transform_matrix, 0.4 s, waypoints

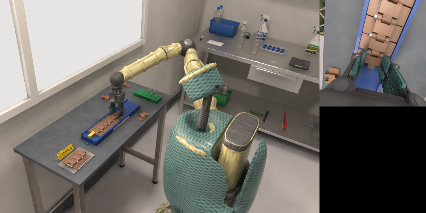R 622 -111 55, 1 1 -100, 100 2 1, 42. Base. Camera -268 1087 1100, 38 -75 -55, -86 -50 9
matrix: -0.021 1.000 0.005 0.622 1.000 0.021 0.008 -0.111 0.008 0.005 -1.000 0.055; gripper: 0.042
base: 0.000 0.000 0.000

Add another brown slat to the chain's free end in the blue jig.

matrix: -0.023 1.000 0.006 0.622 1.000 0.023 0.002 -0.110 0.002 0.006 -1.000 0.054; gripper: 0.054
